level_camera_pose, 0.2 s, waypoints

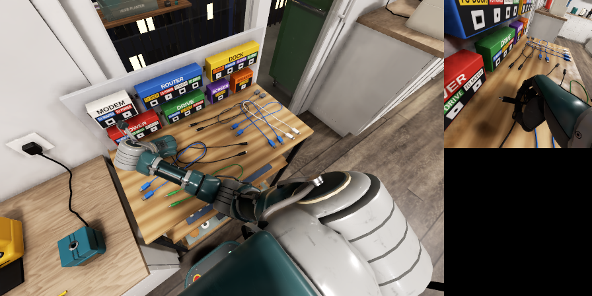R -229 617 396, -24 91 34, 83 1 56, 0, tips 16 38 106, 21 53 108, 7 45 63, -11 43 56, -22 42 51. Base. Head -34 57. Camera 663, 0 84 54, 100 0 0
R443654349476591534583501556000t500500500i500500500m500500500r500500500l500500500 B500500500 E500500

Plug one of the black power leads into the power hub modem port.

R441655353478591534584500554000t502507496i500493496m500500501
